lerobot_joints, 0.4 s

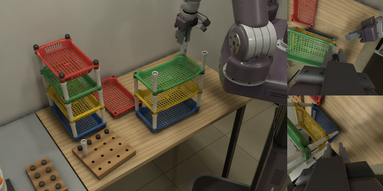R joints 37 57 42 62 32 53 -75, 363 -297 189, -10 61 -79, 14 -78 -61, 25. L joints -56 31 47 60 -9 33 35, 349 -204 325, 16 -8 -98, -46 -89 0, 22. Torso joints 945. Base. Camera 67 1008 1037, 28 -71 -64, -94 -35 -2
{"right_j1.pos": 36.7, "right_j2.pos": 57.4, "right_j3.pos": 42.4, "right_j4.pos": 61.6, "right_j5.pos": 32.4, "right_j6.pos": 52.5, "right_j7.pos": -74.7, "right_grip.pos": 26, "left_j1.pos": -55.8, "left_j2.pos": 30.6, "left_j3.pos": 47.1, "left_j4.pos": 60.5, "left_j5.pos": -8.6, "left_j6.pos": 33.0, "left_j7.pos": 35.5, "left_grip.pos": 23, "t1.pos": 944.6, "forward.pos": 0.0, "left.pos": 0.0, "turn_left.pos": 0.0}

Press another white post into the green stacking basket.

{"right_j1.pos": 36.6, "right_j2.pos": 57.6, "right_j3.pos": 42.2, "right_j4.pos": 61.4, "right_j5.pos": 32.3, "right_j6.pos": 52.7, "right_j7.pos": -74.5, "right_grip.pos": 26, "left_j1.pos": -55.6, "left_j2.pos": 32.8, "left_j3.pos": 48.2, "left_j4.pos": 59.8, "left_j5.pos": -9.2, "left_j6.pos": 30.3, "left_j7.pos": 36.0, "left_grip.pos": 0, "t1.pos": 944.4, "forward.pos": -0.1, "left.pos": 0.1, "turn_left.pos": 0.0}
